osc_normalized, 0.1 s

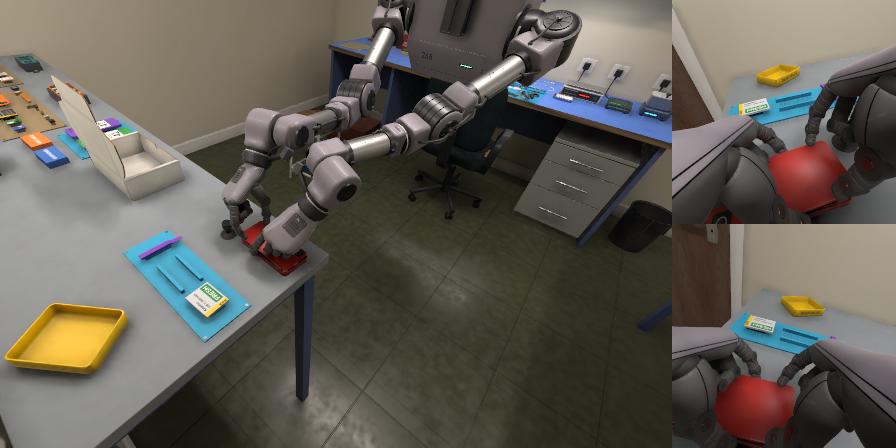R 741 -69 34, 0 34 -94, 99 -13 -5, 31, tips 11 16 124, 23 79 126, 5 45 63, -12 42 56, -28 39 51. L 741 -19 12, 0 -46 -89, -100 -8 5, 43, tips 16 -6 124, 24 -84 125, 5 -45 63, -12 -43 56, -28 -40 51. Base. Camera 1036 383 521, -60 -45 -67, -66 75 8

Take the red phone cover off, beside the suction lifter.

[-0.001, 0.002, 0.002, 0.000, 0.000, 0.000, 0.66, 0.000, 0.000, 0.000, 0.000, 0.000, 0.000, 0.000, 0.000, 0.000, 0.000, 0.000, 0.000, 0.000, 0.000, 0.000, 0.003, 0.002, 0.001, 0.000, 0.000, 0.000, 0.10, -0.009, 0.006, 0.000, 0.000, -0.008, -0.006, 0.000, 0.000, 0.000, 0.000, 0.000, 0.000, 0.000, 0.000, 0.000, 0.000, 0.000, 0.000]
